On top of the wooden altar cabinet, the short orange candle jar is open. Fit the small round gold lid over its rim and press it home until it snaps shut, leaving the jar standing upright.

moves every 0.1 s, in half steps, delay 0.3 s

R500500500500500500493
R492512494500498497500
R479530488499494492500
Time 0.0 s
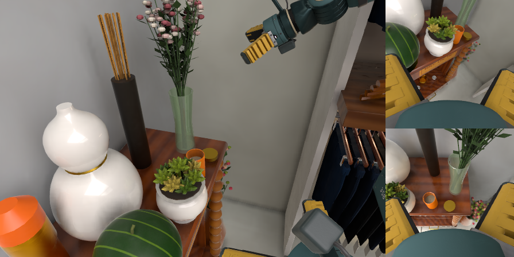C535 R533547408420553529525486596087e643491360 L521572295463537585590489543087e603498248

R464554485496490485500
R454578482495486479500
R454594485495484477500
R459600493495484477500
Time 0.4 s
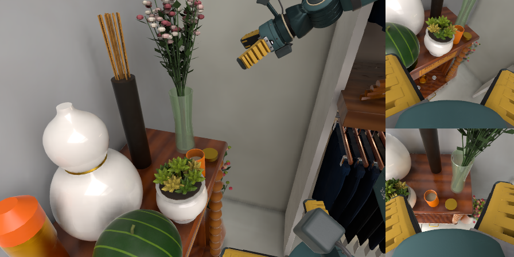C535 R530551407422557526522486597081e640491360 L521571295463537585589489543087e603498248

R468604504495484477500
R475606511495484477500
R481610521495482477500
R486608527495482477500
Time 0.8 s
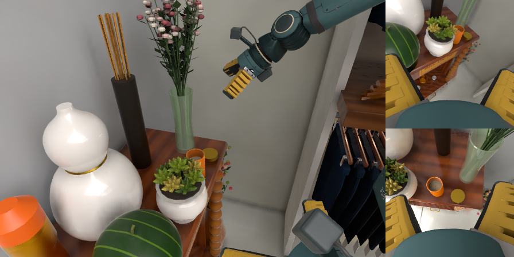C535 R520571404431571515509487599080e623496362 L521572295463537585589489543087e603498248

R491604533495482477500
R496604534493482475500
R497608535494484474500
R494604533495484477500
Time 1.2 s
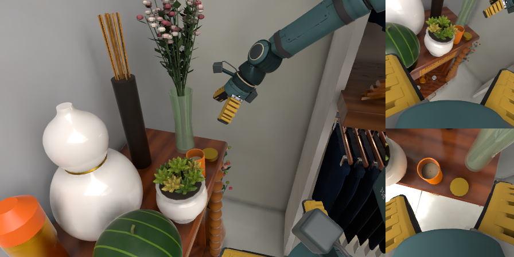C535 R516595409443582504494491599080e606506370 L521572295463537585589489543087e603498248

R492598529495486479500
R491584520498490486500 L500500500
R489566509499494492500
R489550502
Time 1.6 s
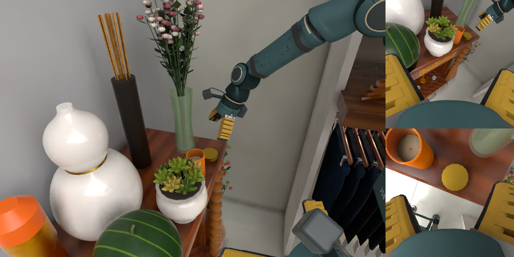C535 R515618416460591494481498598080e590520377 L521572295463537585589489543087e603498248

R491528499
hold
hold
hold
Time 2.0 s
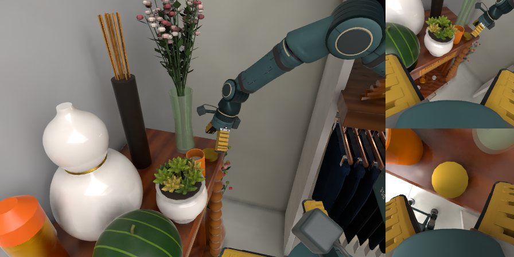C535 R513631418465593491477500597080e582532381 L521572295463537585589489543087e603498248

hold
R496514499
R491528499e485524497
R487540498
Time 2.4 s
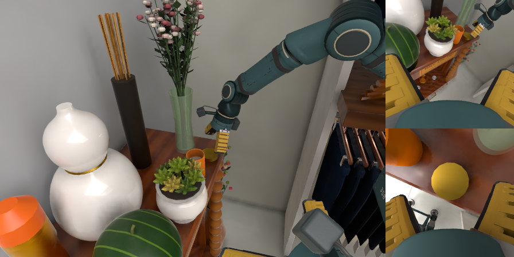C535 R513631418465593492477500597080e581533381 L521572295463537585590489543087e603498248

R483542496
R487538498
R490530497
R492520497
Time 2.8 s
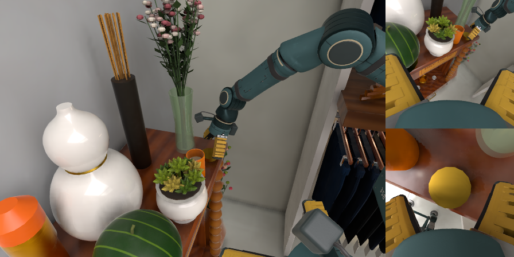C535 R510638418465593492477500597080e579537381 L521572295463537585589489543087e603499248

R496512499
R497504500
hold
R500500500500500500460
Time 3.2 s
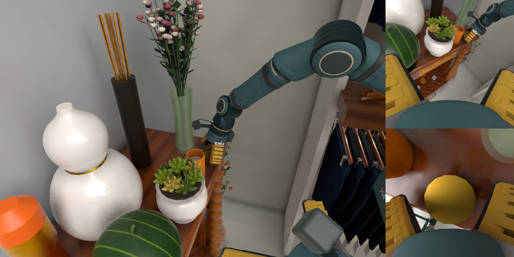C535 R508643417465593492477500597080e576542382 L521572295463537585590489543087e603499248

R500500500500500500460
R500500500500500500460
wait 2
R500500500500500500460
R500500500500500500460
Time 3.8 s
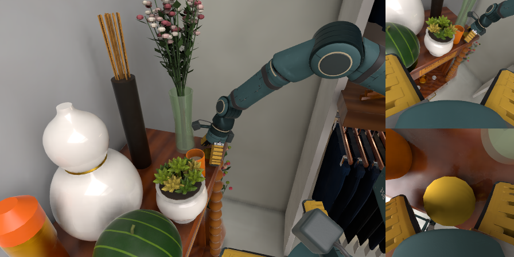C535 R508644417465593492477500597080e576543382 L521572295463537585590489543087e603499248

R500500500500500500490
R500500500500500500490
R500500500500500500490
hold
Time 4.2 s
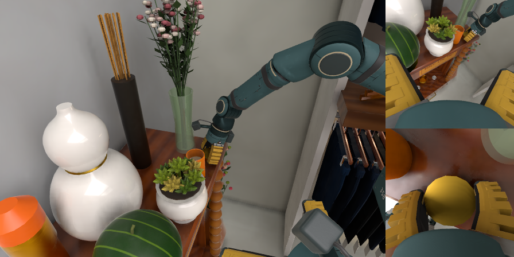C535 R508644417465593492477500597056e576543382 L521572295463537585590489543087e603499248

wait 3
R500480500
R498458499
R498428496
R500412490
R495402477
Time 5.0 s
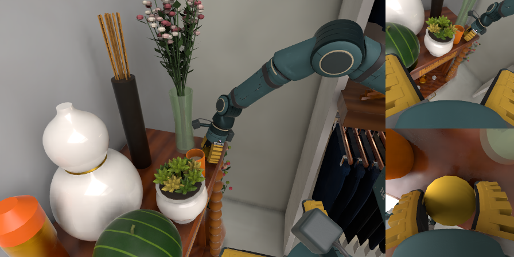C535 R508641417465593492477500597056e576542382 L521572295463537585590489543087e603499248

R492412460500498500500
R482436436
R475464421
R473492431
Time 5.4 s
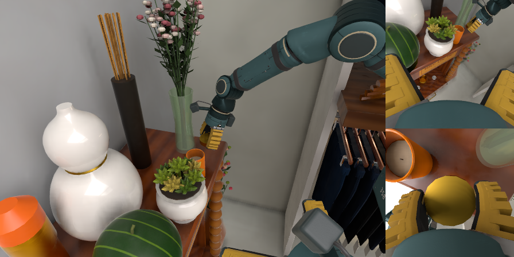C535 R507622414464593492477500597056e581532377 L521572295463537585590489543087e603499248

R478508452
R486512478
hold
R500500500
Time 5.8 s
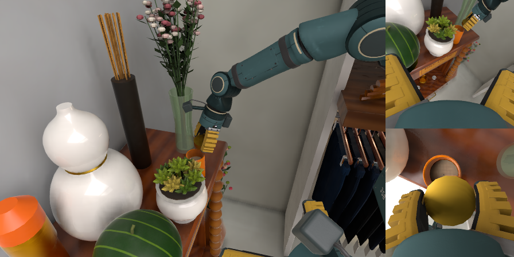C535 R502616399465593492477500597056e583528367 L521572295463537585590489543087e603499248

hold
R498500499
R492502497
R486504495
R480508493
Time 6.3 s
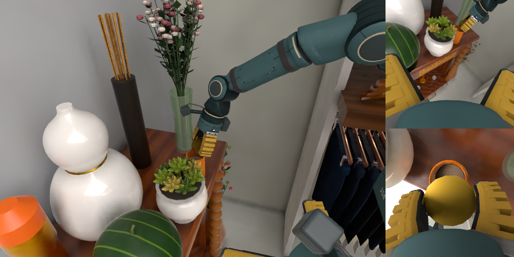C535 R501617398464593492477500597056e582529365 L521572295463537585589489543087e603499248

R480510493
R483510496
R491512499
R496514499
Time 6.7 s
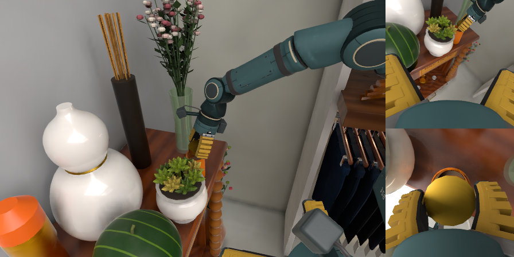C535 R498619396465593492477500597056e580532365 L521572295463537585590489543087e603499248

R500514500
R500514500e495508494
R500514500
R500514500
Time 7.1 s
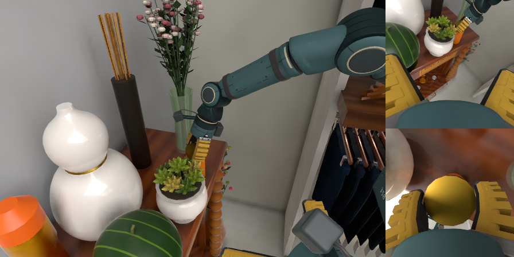C535 R496621396465593491477500597056e578534365 L521572295463537585590489543087e603499248

R502514501
R502518501
R500520500
R501518498501500498500
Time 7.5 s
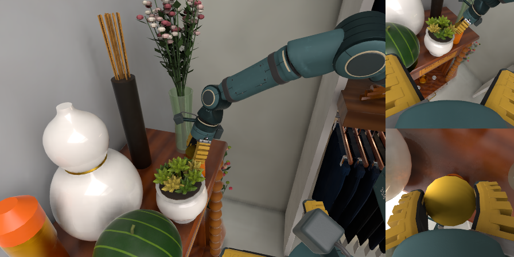C535 R496623396464593491477500597056e577536364 L521571295463537585590489543087e603498248

hold
R503510500
R503502500
R500498500
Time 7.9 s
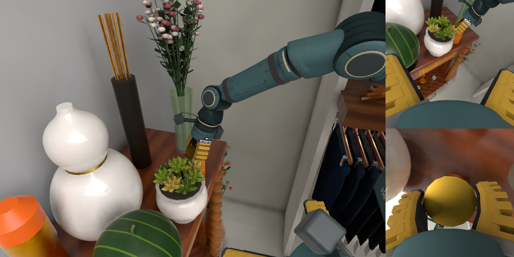C535 R496623396464593492477500597056e577536364 L521571295463537585590489543087e603498248

R500494500
hold
hold
hold
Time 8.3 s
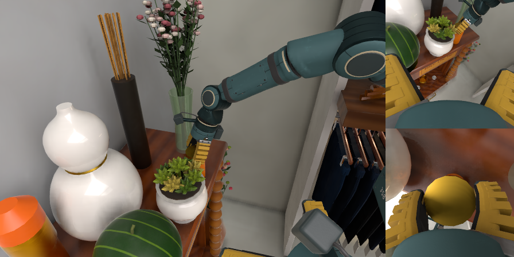C535 R496623396465593492477500597056e577536364 L521572295463537585590489543087e603498248

R500500500
R500502500500500500517
hold
hold
hold
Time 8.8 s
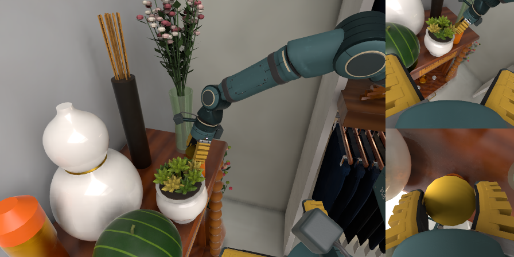C535 R496623396465593492477500597056e577536364 L521572295463537585590489543087e603498248

R503500500
R509486501
R517466504
R533444509499500502500
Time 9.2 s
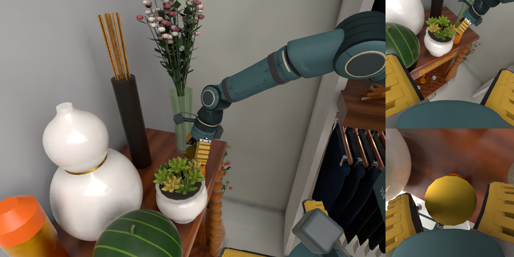C535 R496623396465593492477500597075e577536364 L521572295463537585590489543087e603498248

R550430513498500506500
R563428515499500509500
R566436515497500508500
R554452514497500508500
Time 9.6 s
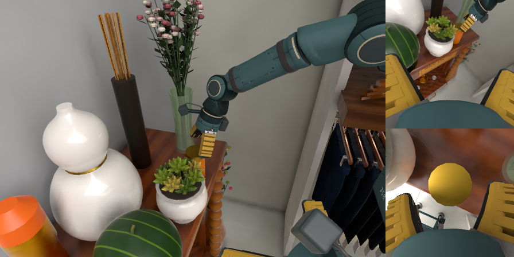C535 R501614397463593491477500597075e581530364 L521572295463537585590489543087e603498248

R541468512
R521484505499500502500
hold
hold
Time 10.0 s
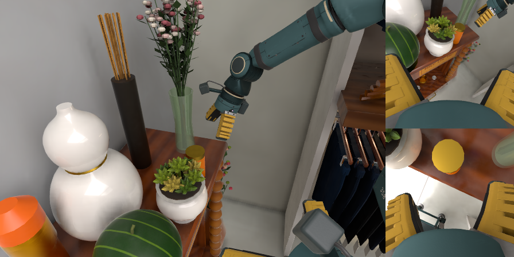C535 R514602400457590490477500597075e595514368 L521571295463537585590489543087e603498248

hold
R502500501
hold
hold
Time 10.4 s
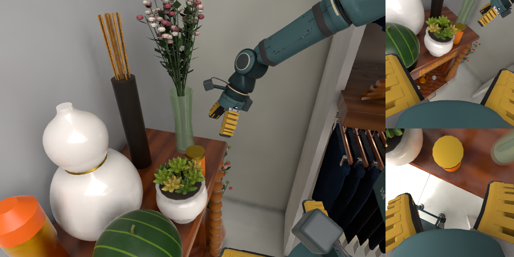C535 R515601401457590490477500597075e597512368 L521572295463537585590489543087e603498248

hold
hold
hold
hold
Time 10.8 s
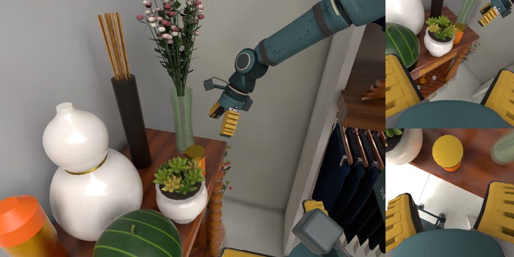C535 R516601401457590490477500597075e597512368 L521572295463537585590489543087e603498248

hold
hold
hold
hold
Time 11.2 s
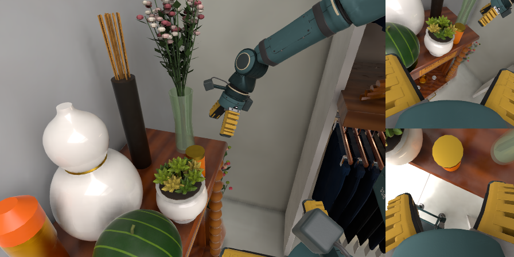C535 R516601401457590490477500597075e597512368 L521572295463537585590489543087e603498248

done
